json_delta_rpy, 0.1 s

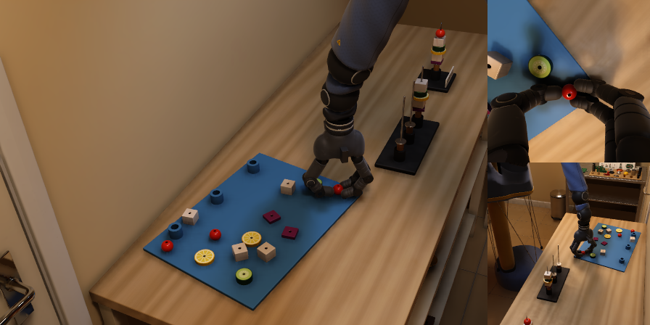R 302 -898 11, 1 0 -100, -100 -5 -1, 14, tips 0 -21 159, 15 17 160, -15 13 160. Base. Camera 545 177 897, -3 -81 -58, -99 9 -8

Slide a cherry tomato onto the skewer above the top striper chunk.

{"arm": {"position": {"x": 0.0, "y": -0.3, "z": 4.9}, "grip": 0.06}}
